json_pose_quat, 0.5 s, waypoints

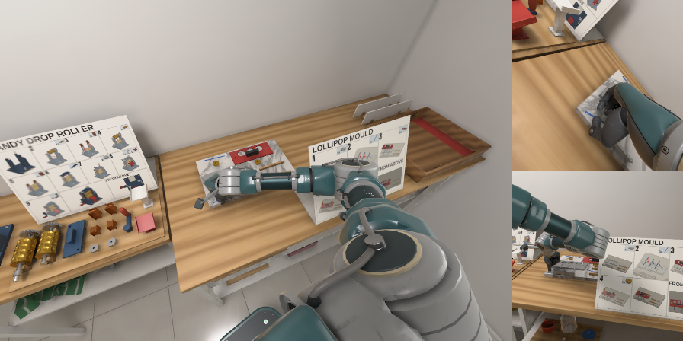R 530 -148 38, -1 -1 -100, 99 13 -1, 5, tips 17 32 106, 18 61 107, 6 44 75, -10 40 66, -21 39 59. Base. Head -34 51. Camera 116 -47 700, 52 -35 -78, -56 -83 0
{"arm": {"position": [0.530, -0.148, 0.038], "rotation": [0.000, -0.659, -0.752, 0.006], "gripper": 0.005, "thumb": [0.017, 0.032, 0.106], "index": [0.018, 0.061, 0.107], "middle": [0.006, 0.044, 0.075], "ring": [-0.010, 0.040, 0.066], "little": [-0.021, 0.039, 0.059]}, "base": [0.000, 0.000, 0.000], "head": [-0.595, 0.889]}

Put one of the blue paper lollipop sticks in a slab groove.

{"arm": {"position": [0.530, -0.147, 0.031], "rotation": [0.000, -0.659, -0.752, 0.005], "gripper": 0.006, "thumb": [0.017, 0.031, 0.106], "middle": [0.006, 0.044, 0.074], "little": [-0.021, 0.039, 0.060]}}
